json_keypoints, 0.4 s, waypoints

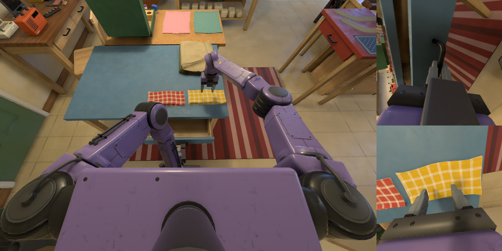R 638 -121 850, 0 0 -100, 1 -100 0, 57. L 300 61 700, 79 1 -61, -61 -1 -79, 12. Base. Head 0 66. Camera 111 0 1485, 40 0 -91, 0 -100 0
{"right": {"points": [638.4, -120.5, 970.4, 637.6, -82.4, 850.4, 638.1, -159.0, 850.5]}, "left": {"points": [205.7, 59.1, 773.9, 290.6, 60.4, 687.7, 310.1, 60.8, 712.8]}, "base": [0.0, 0.0, 0.000], "head": [-0.001, 1.153]}

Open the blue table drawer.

{"right": {"points": [637.8, -120.5, 971.3, 637.1, -82.5, 851.2, 637.7, -159.1, 851.3]}, "left": {"points": [192.2, 59.4, 775.4, 280.3, 61.4, 693.3, 292.7, 61.6, 709.0]}}
